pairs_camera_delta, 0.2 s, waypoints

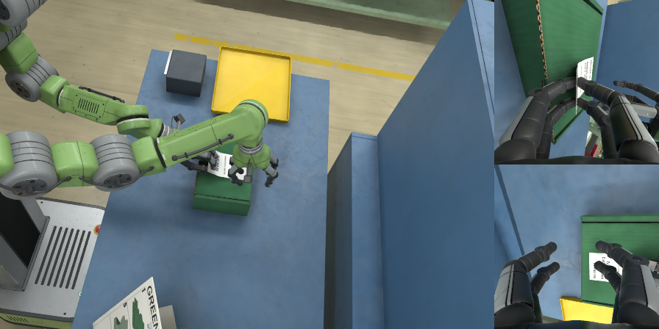R 19 33 1287, 7 52 85, -99 -4 10, 58, tips 18 -37 146, 18 37 146, -18 37 147, -18 -37 146. L -98 -7 1329, 73 41 54, 68 -34 -65, 0, tips 19 6 146, 18 -5 145, -18 -5 146, -18 6 145. Base. Camera 2064, 13 -50 -85

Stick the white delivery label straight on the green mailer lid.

R: position x=+3 y=-18 z=+27 rotation rx=+0.3 ry=+0.5 rz=-0.3 grip=+1 thumb thumb_x=+0 thumb_y=+0 thumb_z=+0 index index_x=+0 index_y=+0 index_z=+0 ring ring_x=+0 ring_y=+0 ring_z=+0 | L: position x=+0 y=+0 z=+0 rotation rx=+0.0 ry=+0.1 rz=+0.0 thumb thumb_x=+0 thumb_y=-10 thumb_z=-5 index index_x=+0 index_y=+12 index_z=-6 middle middle_x=+0 middle_y=+11 middle_z=-5 ring ring_x=+0 ring_y=-15 ring_z=-7 | base forward=+0 left=+0 turn_left=+0.0
